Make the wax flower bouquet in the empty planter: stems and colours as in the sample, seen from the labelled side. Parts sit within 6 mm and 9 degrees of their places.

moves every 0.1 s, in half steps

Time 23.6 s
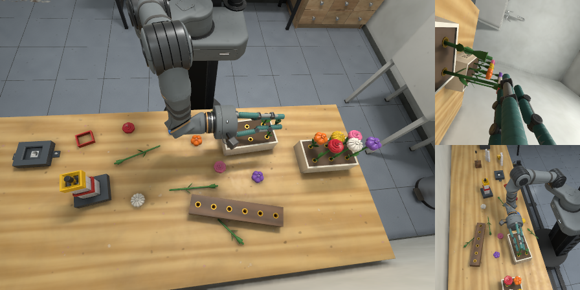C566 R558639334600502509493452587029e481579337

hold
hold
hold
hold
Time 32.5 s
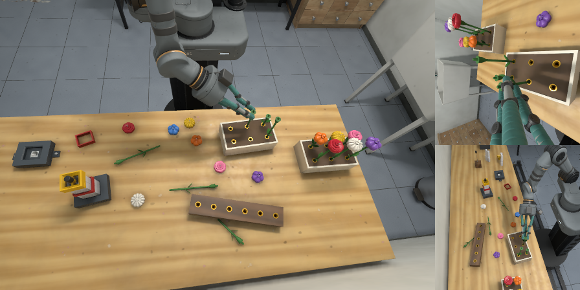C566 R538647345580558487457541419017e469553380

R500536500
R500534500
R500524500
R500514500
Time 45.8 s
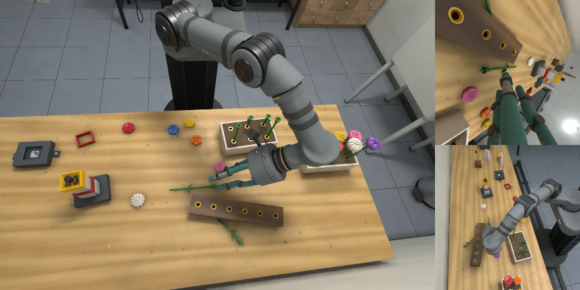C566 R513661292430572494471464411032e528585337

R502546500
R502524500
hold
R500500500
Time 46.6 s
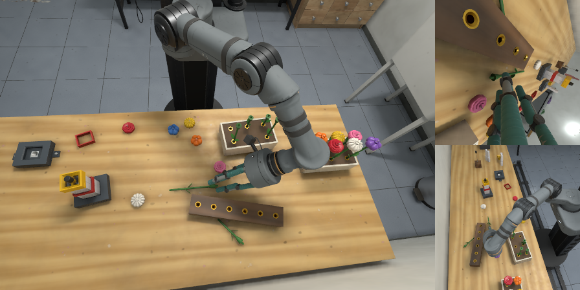C566 R513668292431572493472464411032e529589336

R490538500
R490534498
R494524500
R496516500500500498481
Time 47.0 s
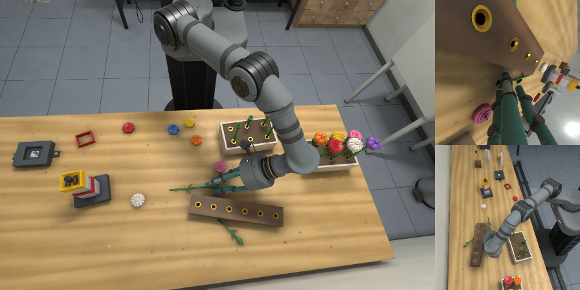C566 R511676292431572494472465411032e528594335

R498510500
hold
hold
hold
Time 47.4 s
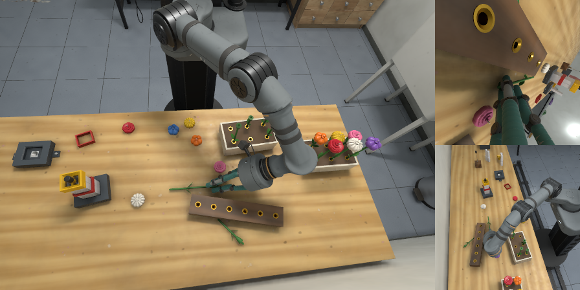C566 R511677292431573494471465411018e528594335

hold
hold
hold
hold
R500480500
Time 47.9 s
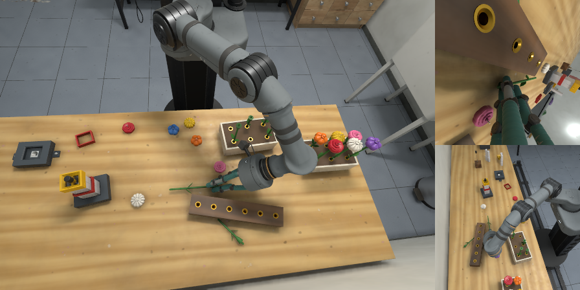C566 R511677292431573494472465411017e528594335

R500452500
R502416504496502500500e491444514
R504392510492506498500e487432521
R509388516478514495500
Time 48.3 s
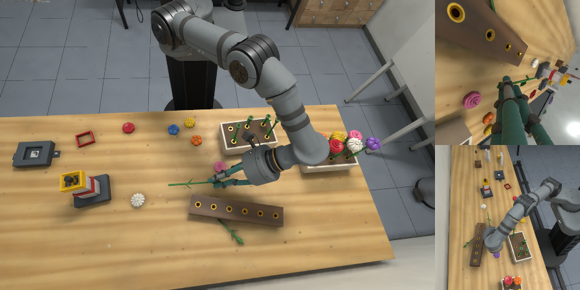C566 R511660293432573492470463412017e525583338

R513398521462524492500
R515414525452532490500
R515432527449534486500
R515446527449534482500
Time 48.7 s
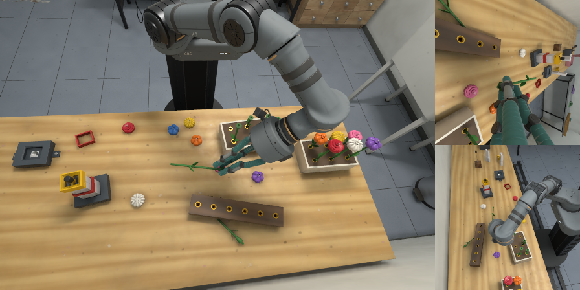C566 R515641298436575481450441437017e520569349

R515452525451534480500
R517458525451534478500e476484547
R519464525453534476500
R519470525453534474500
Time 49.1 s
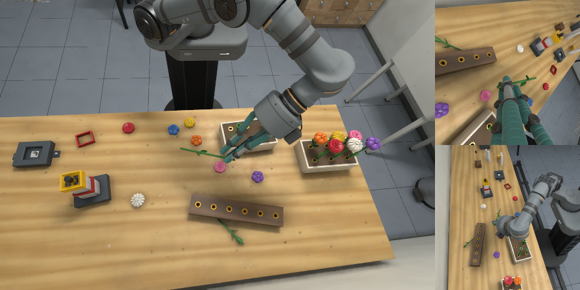C566 R518632304442575468428435477017e515564361

R519472525455534472500
R519476525457534470500
R519480525457534468500
R519484523459532468500
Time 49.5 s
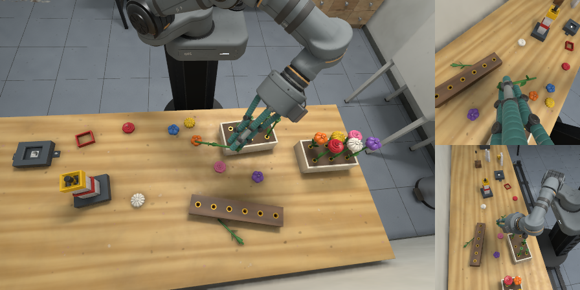C566 R522627309449574456414452518017e510562371

R519486523460532466500
R521488523460532464500
R521490523462530462500e486492543
R521494525464530462500e486482539
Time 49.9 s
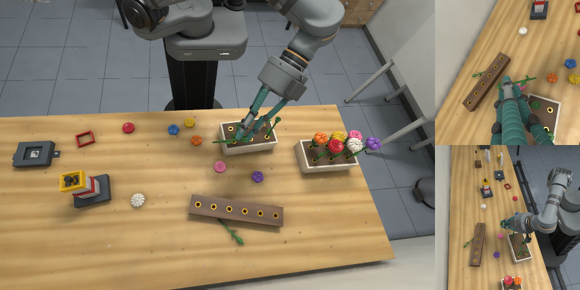C566 R527624314457572445414485548017e507561381

R521498525466530461500e489474530
R523500523468528461500e493474526
R525502523472526461500e493480524
R529502533476522465500e501484522
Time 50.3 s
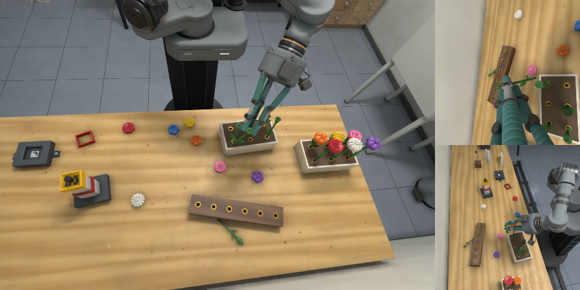C566 R532624319465569436426522564017e505556387

R536504542481520469500e511486520
R544508554487512481500e529490515
R549512560e542494508
R540516548e542498504
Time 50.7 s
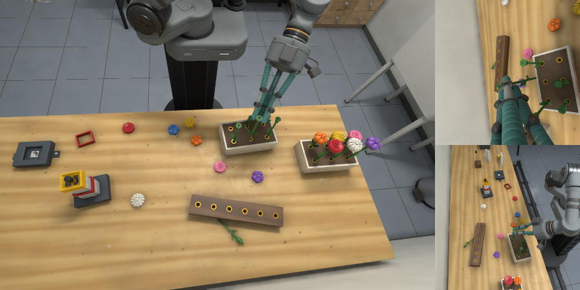C566 R541625330470567432437540567017e510553390

R525520531e532500501
R511514516
hold
hold
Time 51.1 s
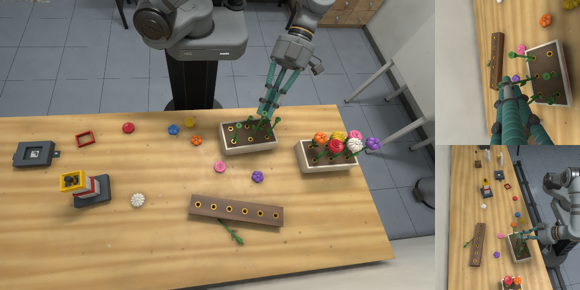C566 R545628335469567432437539567017e515553391

hold
R500508500498500500500
R498514500496500502500
R498518500e516504497
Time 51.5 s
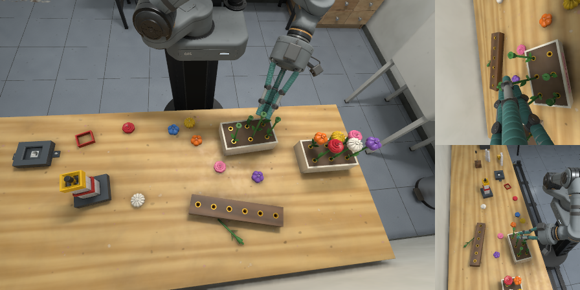C566 R545629335469566431437540567017e516554391

R500522500498500502500e516502495
R500528498e516504495
R500532500e518506495
R500534500e516508495
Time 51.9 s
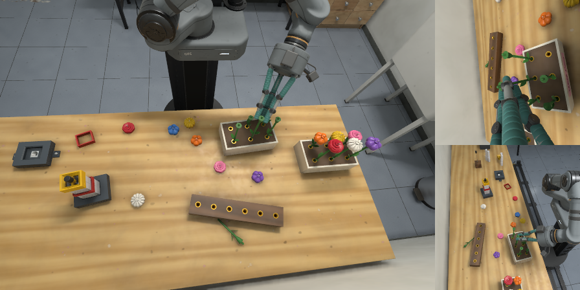C566 R545635335468565431436540566017e519555390

R500534500
R500524500
R500514502
hold
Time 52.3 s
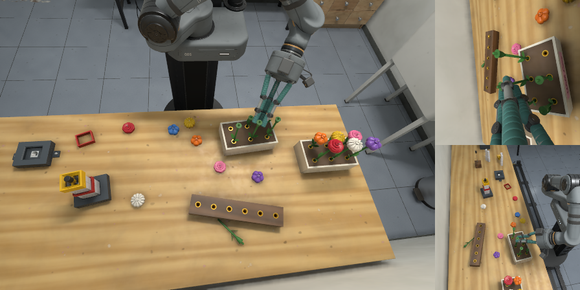C566 R545641335468565431436540566017e522557390

R500502500
hold
hold
R500500500500500500519
hold
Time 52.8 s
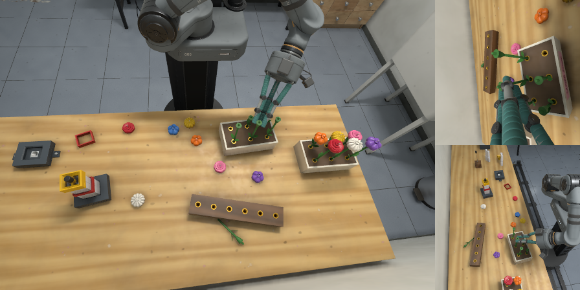C566 R545641335468565431436540566017e522558390

hold
hold
hold
hold
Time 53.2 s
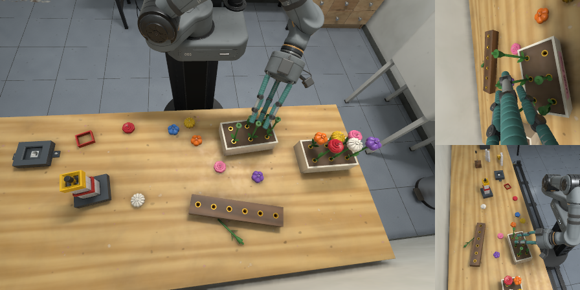C566 R545641335468565431436540566036e522558390

hold
hold
R504476508
R508450510502500500500
R507426486506498498500
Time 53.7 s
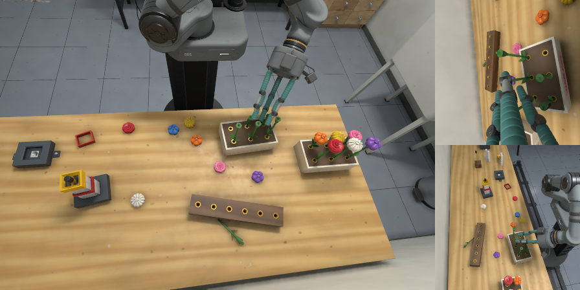C566 R546636336469565431436539566036e520555390

R500416456510498498500
R491418432512496497500
R491428422514496497496
R489432420514496497500
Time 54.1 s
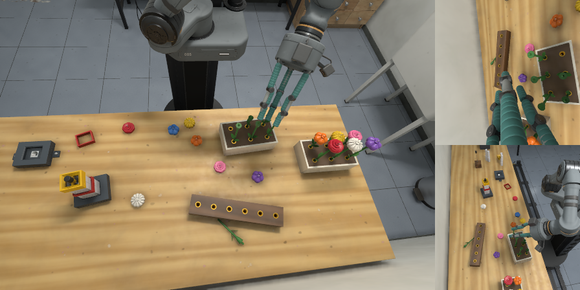C566 R544618323472572437436535568036e511547383

R489434420514496497500
R489438420514494495500
R489440420514494495500
R489444422512494495500
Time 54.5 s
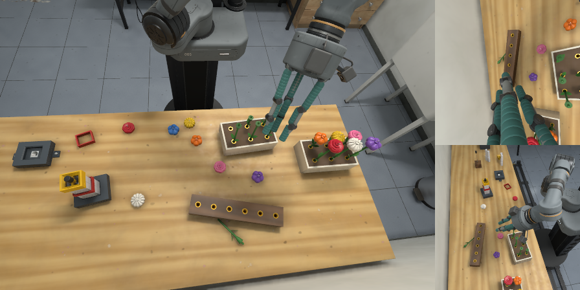C566 R542604306477580445434529570032e507544373

R491450420514494495500
R488462416514494495500
R488478412514494495500
R486504411516492495500
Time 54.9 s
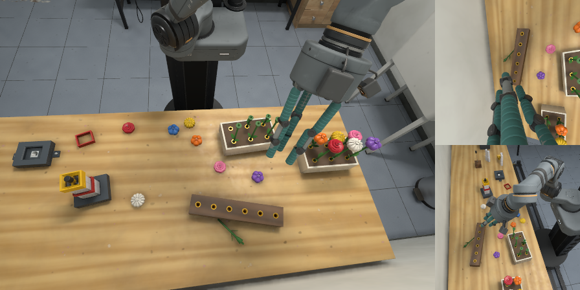C566 R539596289482587454432523570032e510546361

R486530409516492495500
R484554411514494495500
R484568415514494493500
R487578423512494493500
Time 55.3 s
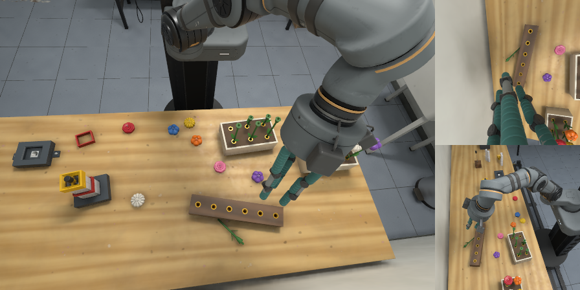C566 R536606270488593465430517569032e515556343

R489586428512494495500
R491596436510494496500
R492602444508496496500
R490608454506496498500
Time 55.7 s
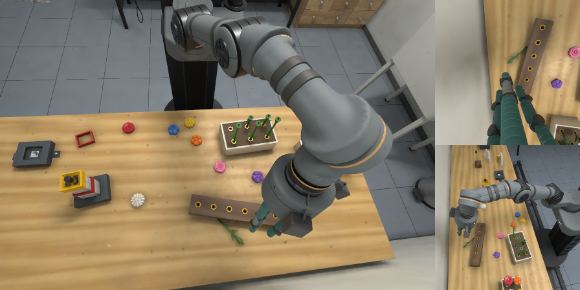C566 R534626256493596473427514567032e517571328

R494612462504498498500e494576462
R497614472502498498500
R495614480502498498500
R498604490
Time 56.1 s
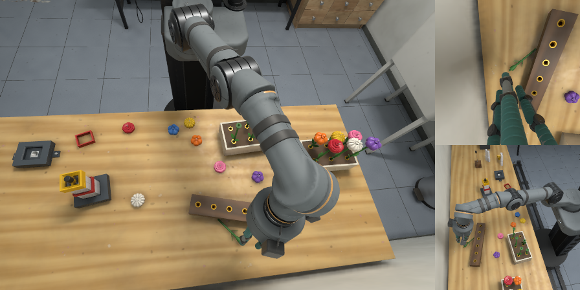C566 R533650250495597476426512567032e516586322

R500590494
R500570498
R498548500
R500526500
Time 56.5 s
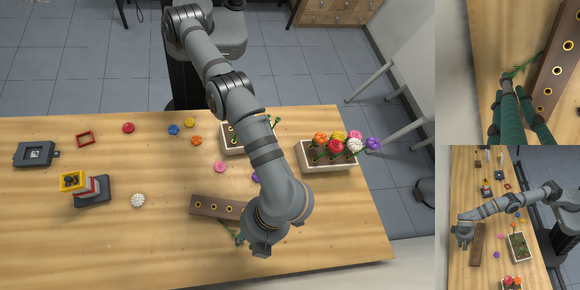C566 R533666249495597476426512567032e514595321

hold
hold
hold
R500518500
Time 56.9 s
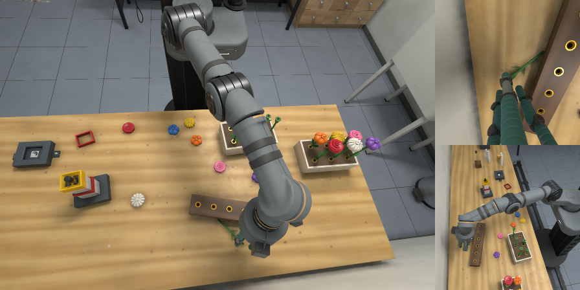C566 R533667249495597476426513566032e514595321

R498538500e498530496
R498542498
R498536496
R502526498
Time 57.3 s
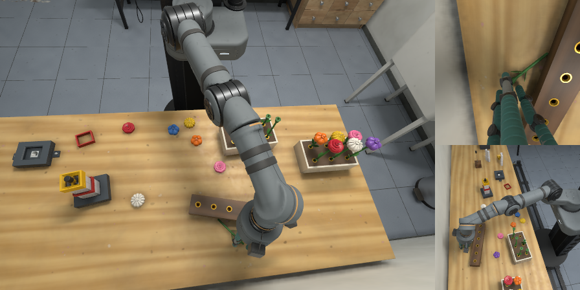C566 R533675249495597476426513567032e514601321

R502516498500500500481
R500510498
hold
R500502500
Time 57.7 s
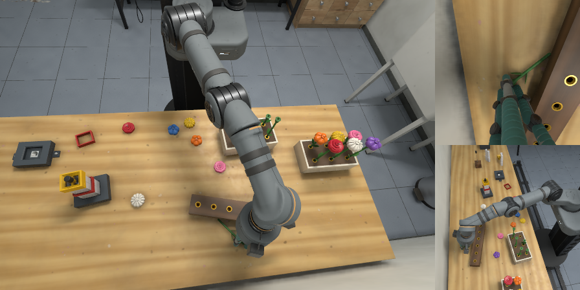C566 R533677249495597476426512567019e514603321

hold
hold
hold
hold
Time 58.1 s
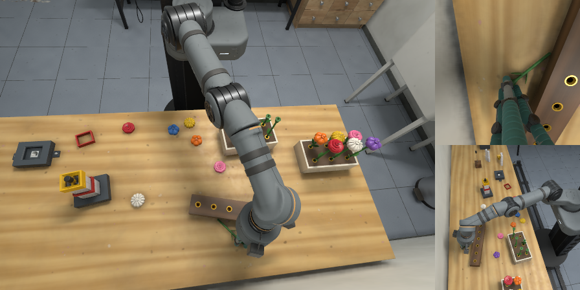C566 R533677249495597476426513567017e514603321

R500480500
R500454500
R498418504
R496392510502498500500
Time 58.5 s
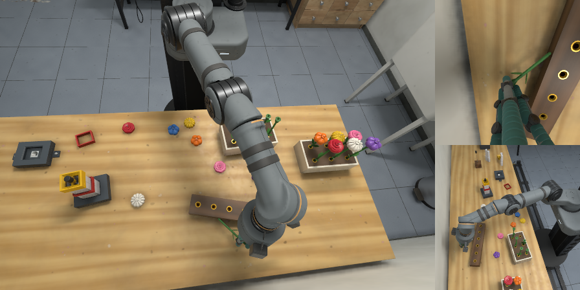C566 R533668249495597476426513566017e514596321

R497380520504496496500
R495386530506494492500e477428517
R492392540507490488500
R488398549509484482500
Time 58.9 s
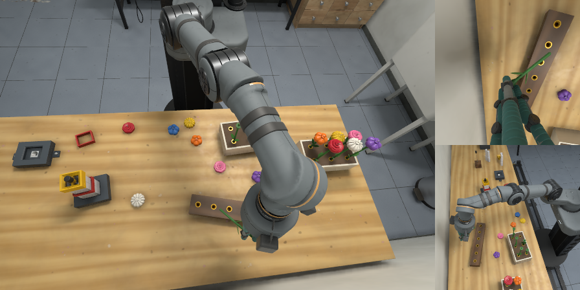C566 R532643255502598478424516563017e509580325

R489406559511480476500
R487414565511478472500
R487426567511476470500
R487436569511474466500
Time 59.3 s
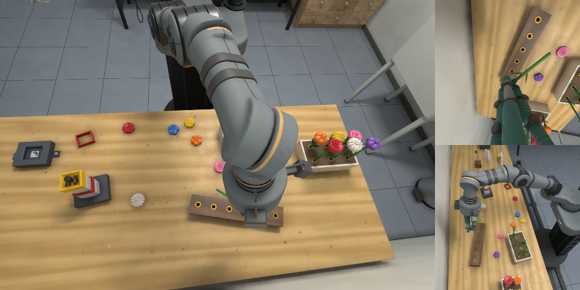C566 R529624268524596486419528552017e494566333

R487444569508472464500e419474534
R485450571508472464500
R485460571506474462500
R487470571506474462500
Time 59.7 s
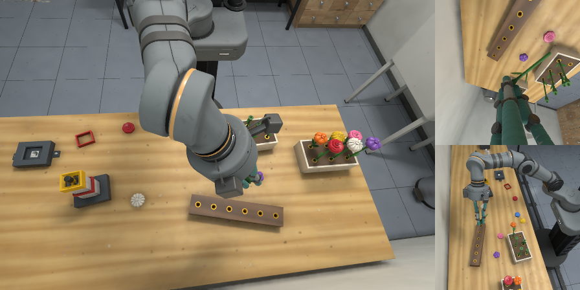C566 R526613283550587497420547537017e477560341

R485480571504474460500
R485492569502474460500
R485506567502476462500
R487518567502478462500
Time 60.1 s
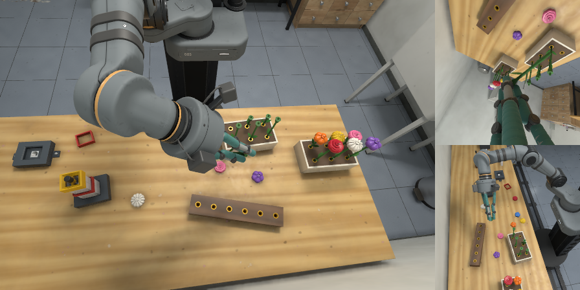C566 R523611297571570509431568524017e464559349

R487528565500480462500
R487532561498480462500
R487536559498482462500e464546506
R487538559498484464500
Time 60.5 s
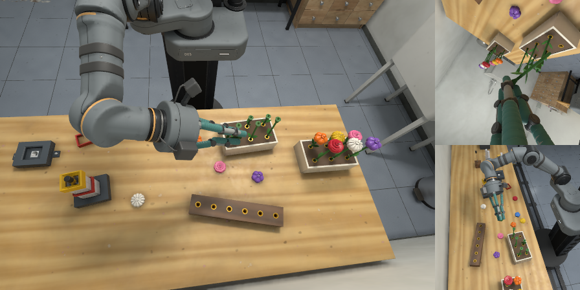C566 R521618311586547519450585514017e455565353

R487538559498486464500
R489540559498486464500
R488542557496486464500
R488542557496488464500
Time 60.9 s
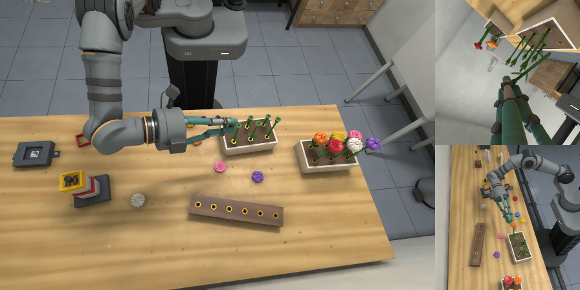C566 R518626323593523527474596507017e450577352

R492544556496490464500
R498544556497490466500
R508542554497492470500
R518538547495494476500
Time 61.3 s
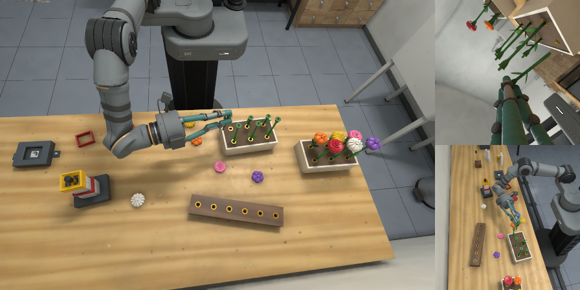C566 R518635335595500532499600504017e449591350

R528526537497496486500
R531516523500498494500
R521506511
hold
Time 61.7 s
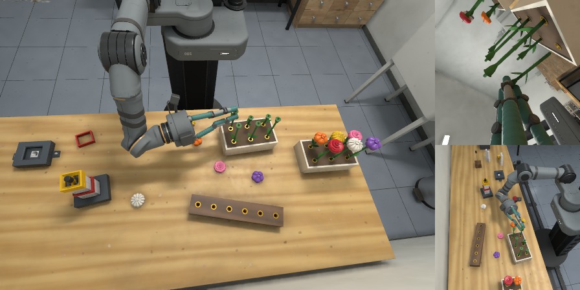C566 R523639341594493534506600503017e453596349

R500500500498500500500
hold
hold
R500506500
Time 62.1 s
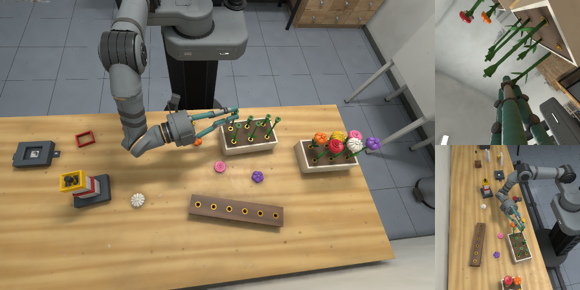C566 R523639341594494534506600502017e453596349

R498514500500500498500
R500520498
R500522498
R500526500
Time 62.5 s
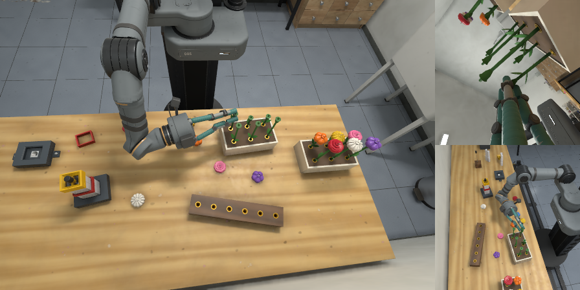C566 R523643340594493535507600502017e453600348

R500530502
R500536500
R500536498
R500526500
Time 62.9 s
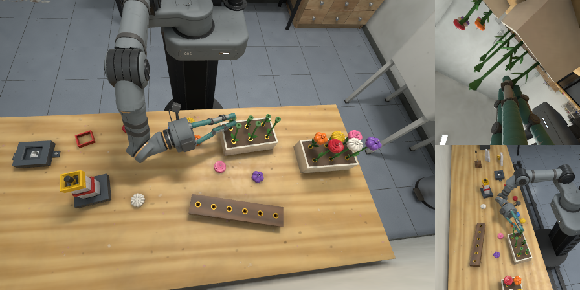C566 R523650340594492535507600502017e453606346

R500514500e500512504
R500506500e500506506
Re500502504
hold
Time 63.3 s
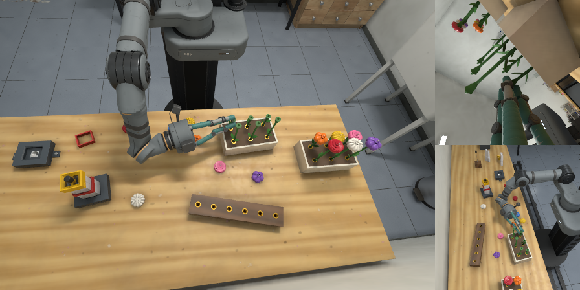C566 R523652341594493534507600502017e453608347

hold
R500500500500500500519
hold
hold
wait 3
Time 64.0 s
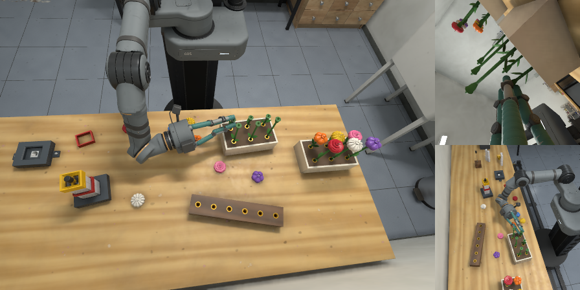C566 R523652341594493534507600502021e453608347

hold
hold
hold
hold
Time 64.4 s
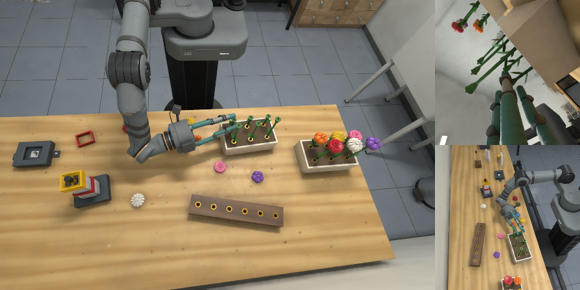C566 R523652341594493534507600502036e453608347

R476494489500500502500
R455486478504500506500
R455478472517502517500
R471472473529504529500
